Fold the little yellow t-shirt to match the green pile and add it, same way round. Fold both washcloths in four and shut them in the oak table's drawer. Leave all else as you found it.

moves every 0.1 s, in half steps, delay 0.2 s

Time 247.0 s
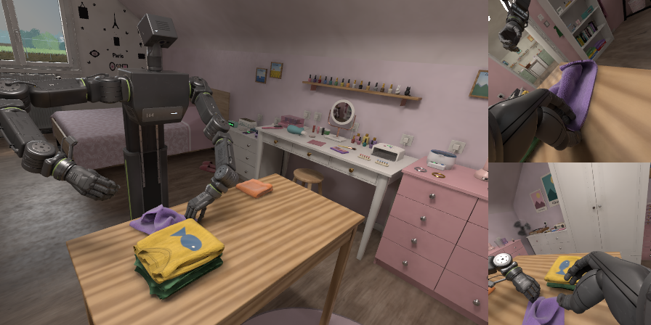C522 R414593420562556555566499425024t513521604i517557605m504558605r489558602l477559592e321542460 L470640451491599495587510547018t512478604i517448605m503447605r489448602l477447592e480573529

L492504500t500495500i500505500m500504501r500505500l500504500
L492504502t500495500i500505500m500504501r500505500l500505500
Lt500494500i500505500m500504501r500506500l500505500
Lt500493500i500505500m500505500r500506500l500505500
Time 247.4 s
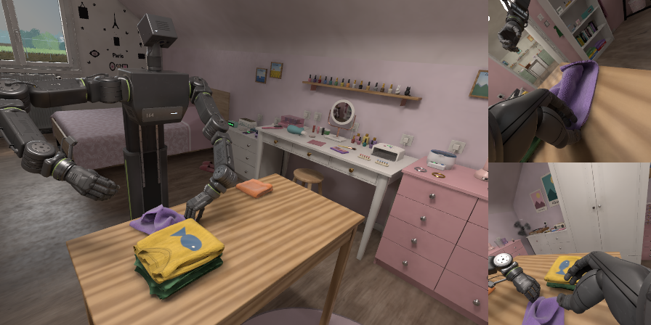C522 R414593420562556555566500425024t513521604i517557605m504558605r489558602l477559592e321542460 L469640451491599495588510547010t512476605i517453605m503452605r489454602l477452592e479573529

Lt500492500i500506499m500505500r500505500l500505500
Lt500491499i500506498m500506499l500504500
Lt500490499m500506499
Lt501490497m500503498
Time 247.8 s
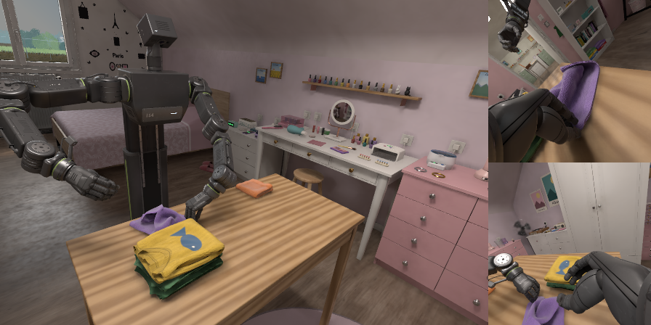C522 R414593420562556555566499425024t513521604i517557605m504558605r489558602l477559592e321542460 L468640450491599495588511547004t512473606i518457606m503457606r489461603l476458592e479573528

Lt501483495i499508497m501504498
Lt502477492i498512495m501506497
Lt502476491
Li499512495
hold
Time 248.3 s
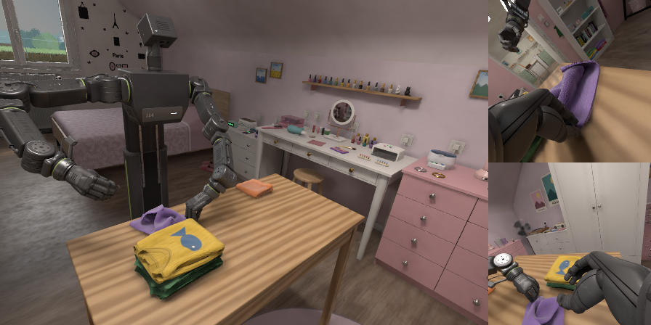C522 R414593420562556555566500425024t513521604i517557605m504558605r489558602l477559592e321542460 L468640451491599495588511547002t512472606i516458605m503458606r489462602l477460592e479573528

hold
L501496504498498501500
L502486508497496503500
L503472510496494507500
L503458512496492509500e556500539
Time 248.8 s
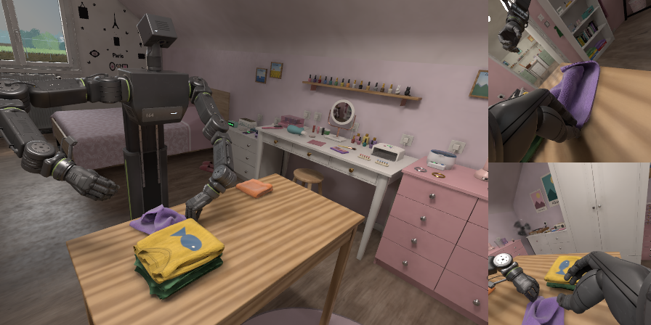C522 R414594420562556555566500425024t513521604i517557605m504558605r489558602l477559592e321542460 L468640451491599494587511548001t511472606i515458605m503458606r489462602l477460592e480573529

L502450514494490510500e558496538
L502448514494490510500
L501454512494492510500
L503462510496492509500
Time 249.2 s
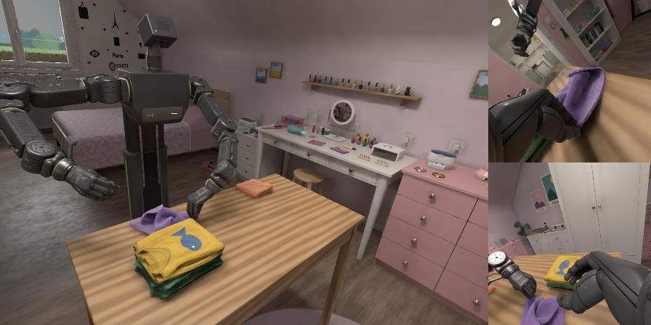C522 R414593420562556555566500425024t513521604i517557605m504558605r489558602l477559592e321542460 L469634451487599492585516551001t511472606i515458605m503459606r489462602l477460592e488574535

L502474508
hold
hold
L499498504498500501500
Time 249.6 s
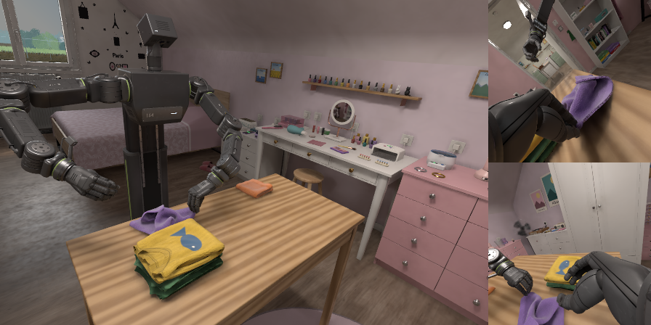C522 R414593420562556555566500425024t513521604i517557605m504558605r489558602l477559592e321541460 L469629452483598489582520554001t511472606i515458605m503459606r489462602l477460592e494573539

hold
hold
hold
L499484504500498500500
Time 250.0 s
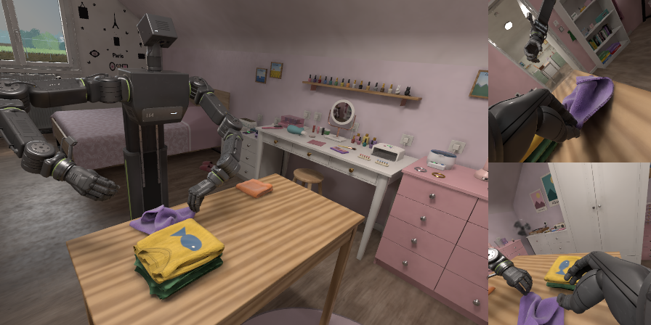C522 R414593420562556555566500425024t513521604i517557605m504558605r489558602l477559592e321541460 L469628453483598488582521554001t511472606i515458605m503459606r489462602l477460592e495573540

L499470504501496498500
L500456506501494498500
L500448508503492497500
L501440512503490497500
L501434512503490497500
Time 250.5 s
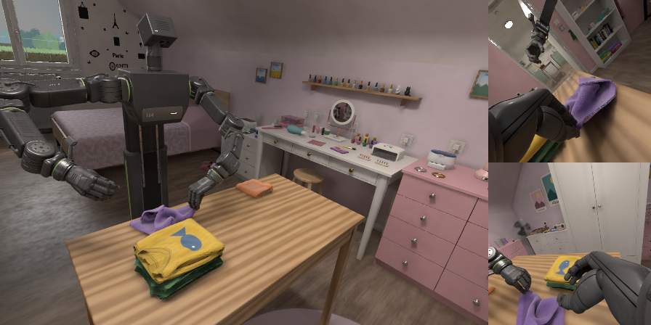C522 R414593420562556555566500425024t513521604i517557605m504558605r489558602l477559592e321541460 L469625453484598489581520555001t511472606i515458605m503459606r489462602l477460592e497572541

L504428514503488495500e537456515
L504422514503488495500
L504418515503488495500
L507416517505486497500
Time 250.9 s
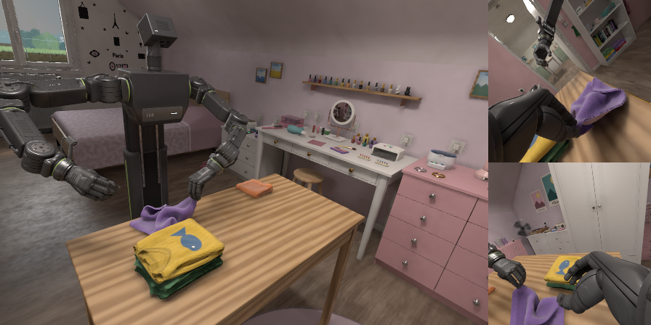C522 R414593420562556555566500425024t513521604i517557605m504558605r489558602l477559592e321541460 L469616454486599490578517560001t511472606i515458605m503459606r489462602l477460592e502567544

L507414519505486497500
L509410518505486497500
L512408520505484495500e526438512
L514406521507484494500
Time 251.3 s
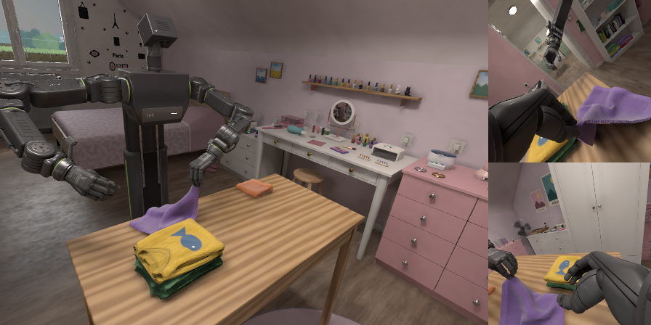C522 R414593420562556555566500425024t513521604i517557605m504558605r489558602l477559592e321542460 L470603456490599491574514566001t511472606i515458605m503459606r489462602l477460592e508559546

L516406522507484494500
L517406524507484494500
L519408526507484494500
L519410526507482494500
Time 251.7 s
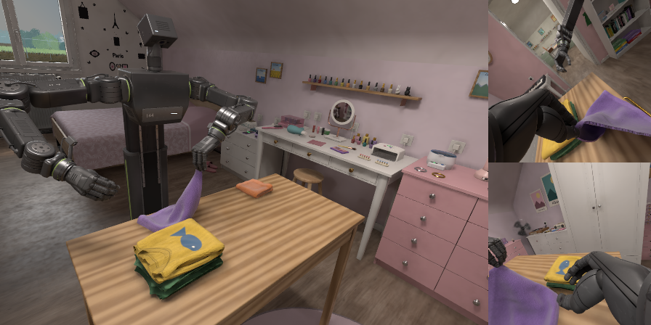C522 R414594420562556555566500425024t513521604i517557605m504558605r489558602l477559592e321542460 L472588459494600493568509573001t510472606i515458605m503459606r489462602l477460592e512549549

L522414527507482496500e513440517
L522416527507482496500
L524420529507482496500
L526422528505482497500
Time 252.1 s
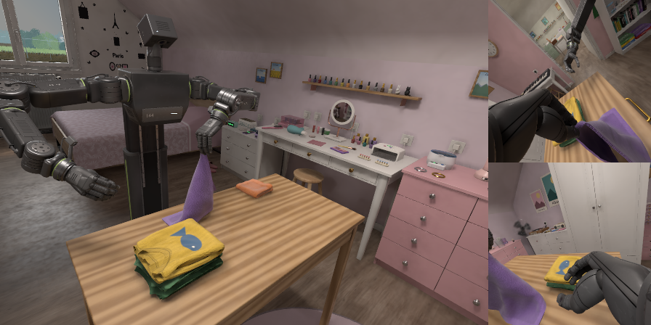C522 R414593420562556555566500425024t513521604i517557605m504558605r489558602l477559592e321542460 L476574462497600496561505579001t510472606i515458605m503459606r489462602l477460592e515540552

L526426528505482497500
L528430528505484497500
L528436528505484497500
L528440528505486497500
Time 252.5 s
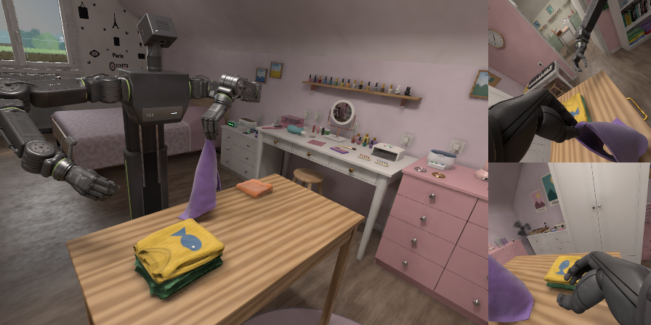C522 R414593420562556555566500425024t513521604i517557605m504558605r489558602l477559592e321541460 L480562466500600499553501585001t510472606i515459605m503459606r489462602l477460592e516532555

L526446526506486498500e500462516
L525450524506486498500e499454519
L523456523504488499500e499456519
L520462520503490497500e498460517
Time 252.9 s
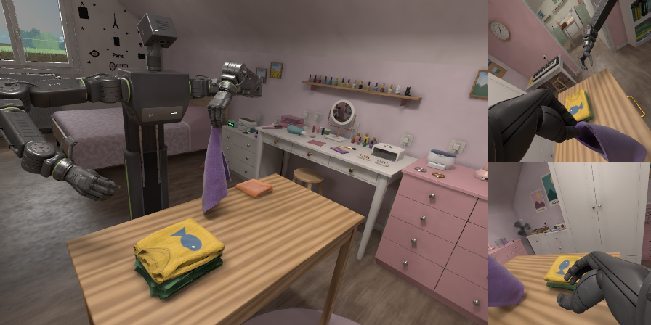C522 R414594420562556555566500425024t513521604i517557605m504558605r489558602l477559592e321542460 L484552470501600502546497589001t510472606i515459605m503459606r489462602l477460592e517526558

L512474515
L507486511
hold
hold
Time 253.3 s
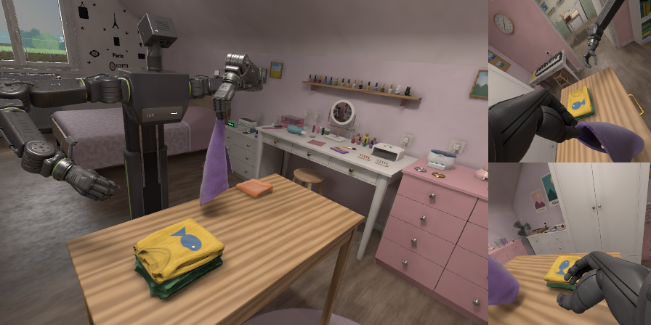C522 R414593420562556555566500425024t513521604i517557605m504558605r489558602l477559592e321542460 L487546473502600504541495591001t510472606i515459605m503458606r489462602l477460592e517520561

hold
hold
hold
hold
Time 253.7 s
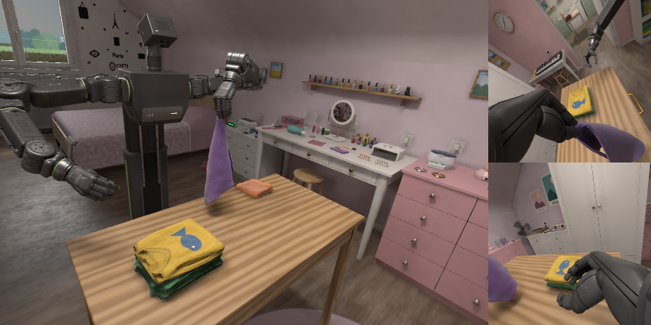C522 R414594420562556555566500425024t513521604i517557605m504558605r489558602l477559592e321542460 L488546473502600505540495591001t510472606i515459605m503458606r489462602l477460592e517519562

hold
hold
hold
hold
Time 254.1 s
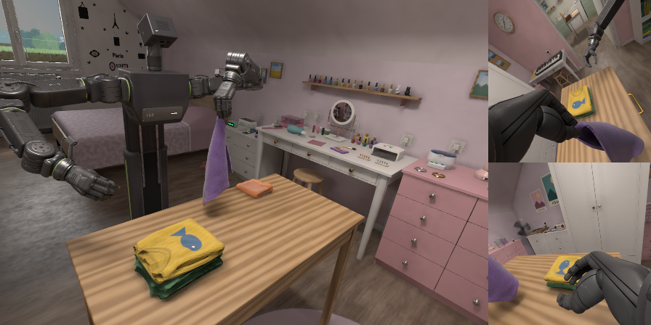C522 R414593420562556555566500425024t513521604i517557605m504558605r489558602l477559592e321542460 L488546473502600505540495591001t510472606i515459605m503458606r489462602l477460592e517519562

hold
hold
hold
hold
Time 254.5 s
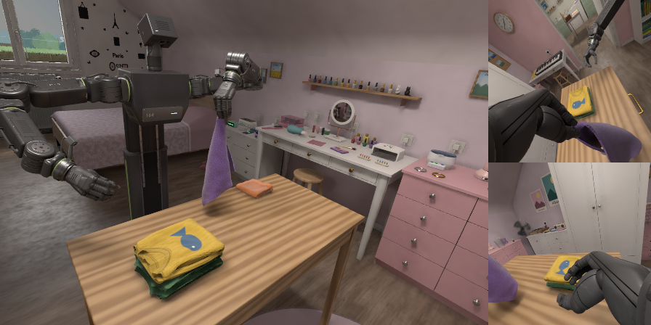C522 R414593420562556555566500425024t513521604i517557605m504558605r489558602l477559592e321542460 L488546473502600505540495591001t510472606i515459605m503458606r489462602l477460592e517519561

hold
hold
hold
hold
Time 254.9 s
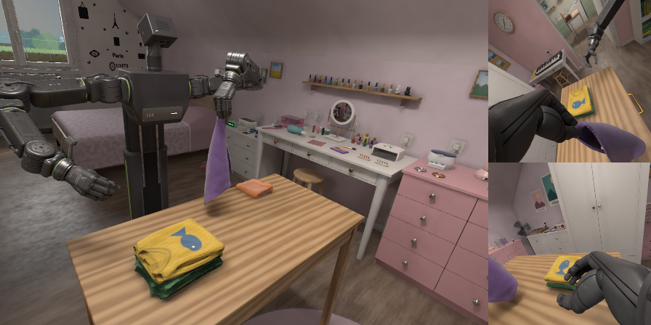C522 R414593420562556555566500425024t513521604i517557605m504558605r489558602l477559592e321542460 L488546473502600505540495591001t510472606i515459605m503458606r489462602l477460592e517519561

hold
hold
hold
hold
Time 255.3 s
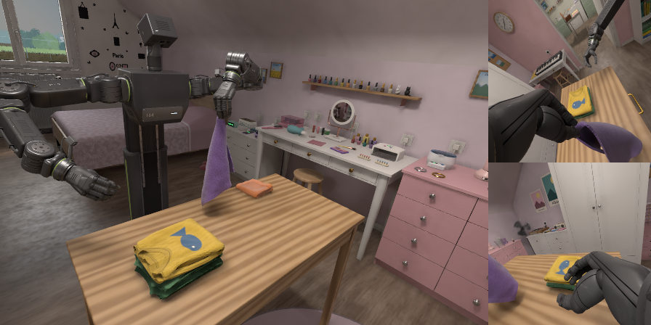C522 R414593420562556555566500425024t513521604i517557605m504558605r489558602l477559592e321542460 L488546473502600505540495591001t510472606i515459605m503458606r489462602l477460592e517519561

hold
hold
hold
hold
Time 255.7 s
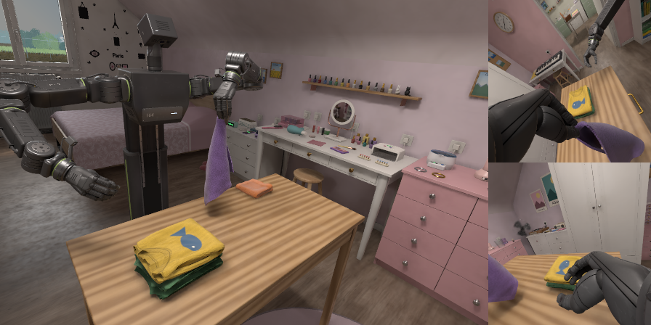C522 R414593420562556555566500425024t513521604i517557605m504558605r489558602l477559592e321542460 L488546473502600505540495591001t510472606i515459605m503458606r489462602l477460592e517519561

hold
hold
hold
hold
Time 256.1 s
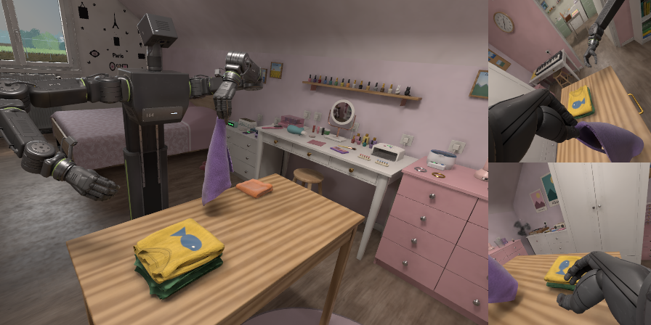C522 R414594420562556555566500425024t513521604i517557605m504558605r489558602l477559592e321542460 L488546473502600505540495591001t510472606i515459605m503458606r489462602l477460592e517519561

hold
hold
hold
hold
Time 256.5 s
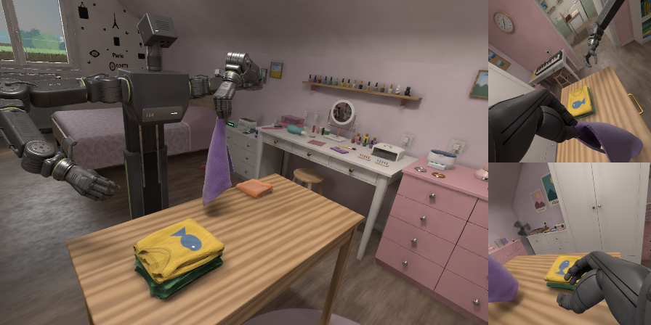C522 R414593420562556555566500425024t513521604i517557605m504558605r489558602l477559592e321542460 L488546473502600505540495591001t510472606i515459605m503458606r489462602l477460592e517519561

hold
hold
hold
hold
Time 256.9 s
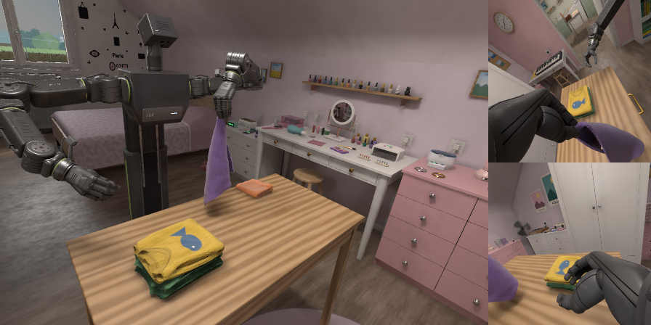C522 R414593420562556555566500425024t513521604i517557605m504558605r489558602l477559592e321542460 L488546473502600505540495591001t510472606i515459605m503458606r489462602l477460592e517519561

hold
hold
hold
hold
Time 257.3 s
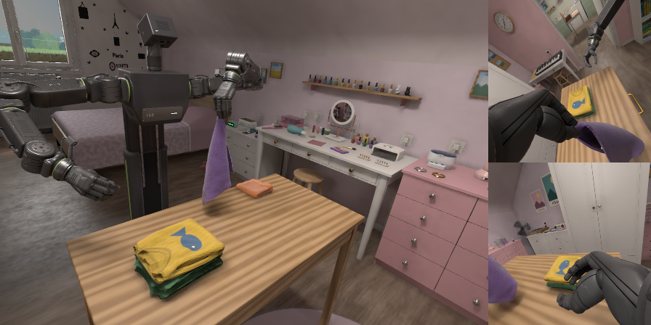C522 R414594420562556555566500425024t513521604i517557605m504558605r489558602l477559592e321542460 L488546473502600505540495591001t510472606i515459605m503458606r489462602l477460592e517519561

R512496507500498500500 L499500504500504500500
R523494510500496500500 L498500507500508500500
R535492515502494499500 L496500507500512500500
R543490520502492499500 L494500510500516500500
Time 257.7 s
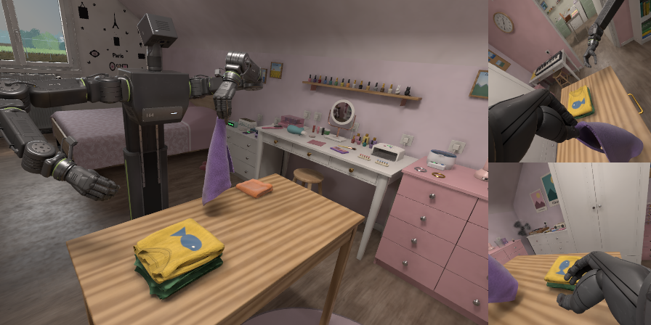C522 R415593420562556555566500425024t513521604i517557605m504558605r489558602l477559592e321542460 L488546474502600505541495591001t510472606i515459605m503458606r489462602l477460592e517519561

R549490522502490499500e527512484 L494500510500520500500
R554488523500490500500 L493500512500522500500e499502498
R559490526499488498500 L493502512500524500500e498494501
R563488526499488498500e537516477 L493502512500524500500e498492499
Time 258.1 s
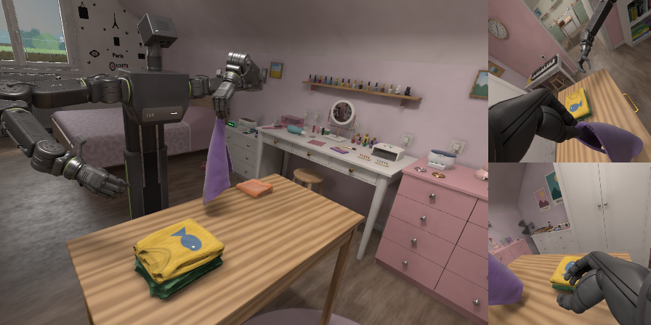C522 R422592423559555558570500428024t513521604i517557605m504558605r489558602l477559592e324542457 L487546474503600505549494587001t510472606i515459605m503459606r489462602l477460592e517521561

R566488530501488498500e541520476 L493502514500526500500e497486503
R568488531502488499500e544522478 L492502515500528500500e496488499
R571488535502486499500e548524477 L492502515500528500500e497492497
R574488536501486498500e552528478 L489502513500530500500e495490495
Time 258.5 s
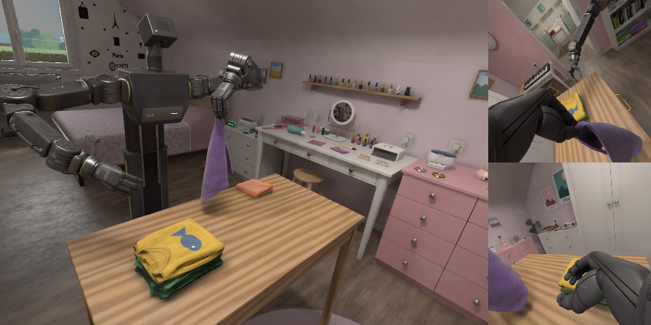C522 R431591426556555562574500433024t513521604i517557605m504558605r489558602l477559592e329544454 L486547476504600504560494580001t510472606i515459605m503459606r489462602l477460592e517519561

R576490535501486498500e554528479 L489502513500530500500e495492495
R576490537501486498500 L490502515500532500500e495496491
R577492539501486498500 L492502515500532500500e495496491
R577490541501486498500 L492502515500532500500e494490493
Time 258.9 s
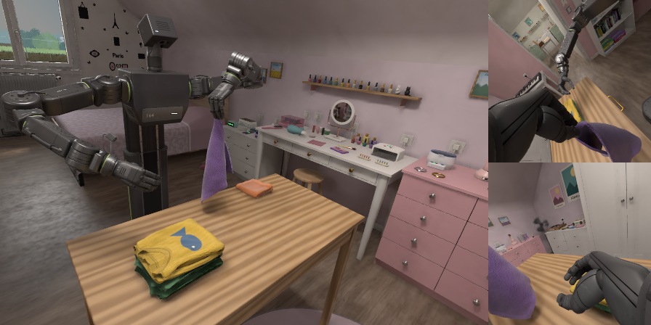C522 R443589432551554567579500439024t513521604i517557605m504558605r489558602l477559592e337548451 L484547478504600504572494569001t511472606i515459605m503459606r489462602l477460592e516518561

R577492541502486499500 L490502515501532502500e492484492
R575492542502486499500 L490502515501532502500e490480494
R574492542502486499500 L490502515500532500500e491488490
R574492542499486498500 L489502513500532500500e491490488
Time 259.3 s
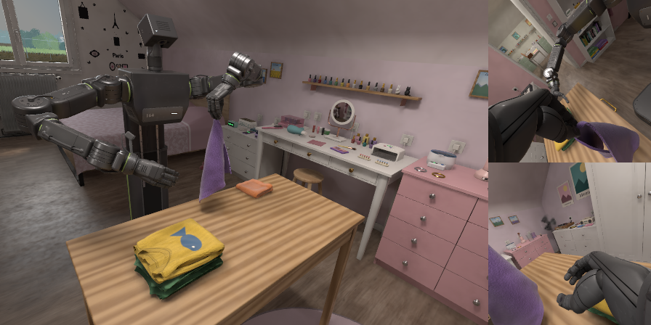C522 R455588437546552572584500446024t513521604i517557605m504558605r489558602l477559592e346550447 L483548479505600503583494555001t511472606i515458605m503459606r489462602l477460592e516516561

R572494543499486498500e570518491 L489502513500530500500e491490488
R570494543500486500500e569524496 L491504513500530500500e492494486
R567496542502488499500e568524498 L491502513500528500500e494498487
R563496541502488499500 L490502511500528500500e492496486
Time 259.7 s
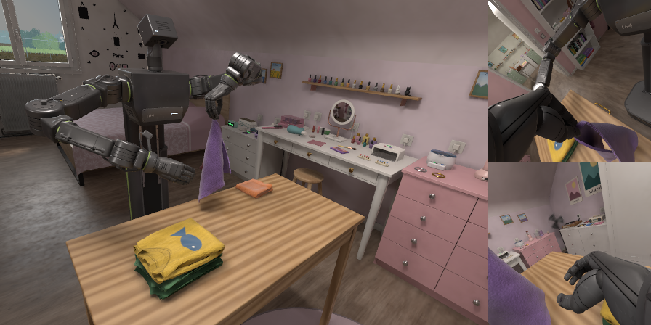C522 R467587444541552575588500453024t513521604i517557605m504558605r489558602l477559592e357552445 L481548481505600502592495540001t511472606i515458605m503459606r489462602l477460592e514514559

R560496538502488499500 L490502511500526500500e491492488
R556496537501490498500 L492502510500524500500e491492488
R551496534501490498500 L492502510500522500500e491492490
R546496533499492498500 L492502510500520500500e491492490
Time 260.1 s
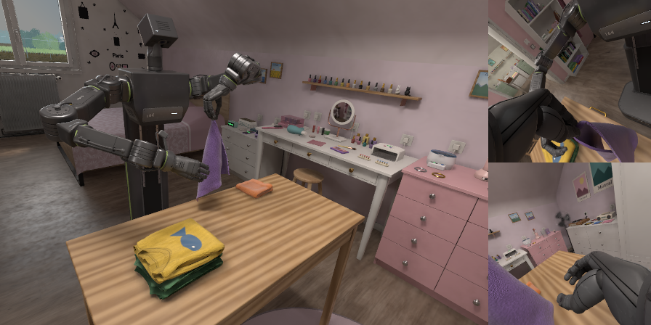C522 R477587450535551579591500459024t513521604i517557605m504558605r489558602l477559592e367555445 L480549482505600501596495526001t512472606i515458605m503459606r489462602l477460592e513513558

R541496528500492500500 L494502508500518500500e489486490
R534498526500494500500 L494500508500516500500e490486492
R524498518 Le492490494
L497498505500506500500
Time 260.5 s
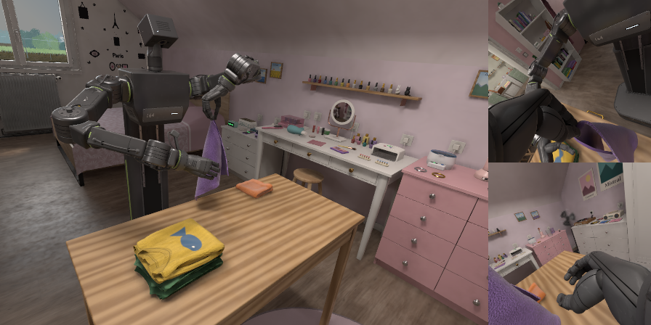C522 R484587454531550580593500464024t513521604i517557605m504558605r489558602l477559592e375556445 L479550483505600501599495515001t512472606i515458605m503459606r489462602l477460592e512511557

hold
R499498502
hold
hold
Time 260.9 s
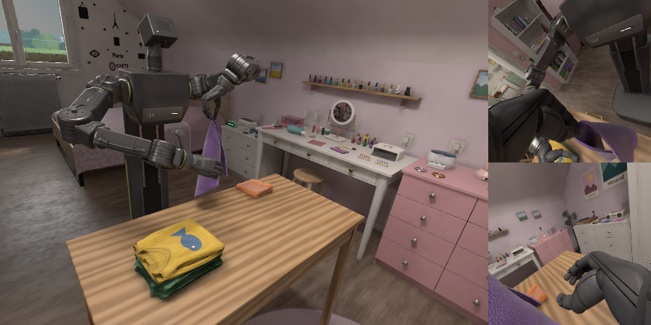C522 R486587456531550581594500465024t513521604i517557605m504558605r489558602l477559592e379556446 L479550484505600501599495511001t512472606i515458605m503459606r489462602l477460592e511509556

hold
hold
R498500501 L497500503
hold
